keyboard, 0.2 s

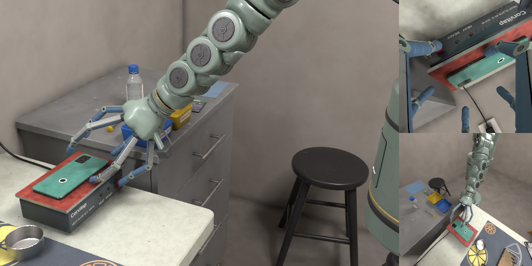R -216 489 848, -70 70 13, -69 -71 13, 125, tips 0 -73 191, 57 -18 191, 39 54 192, -39 54 192, -63 -20 192. Camera 580, 1 45 90, 100 -1 0

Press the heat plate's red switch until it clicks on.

> a2 r1 s1 i1 q2 x16 thumb 0 2 1 index 2 -1 1
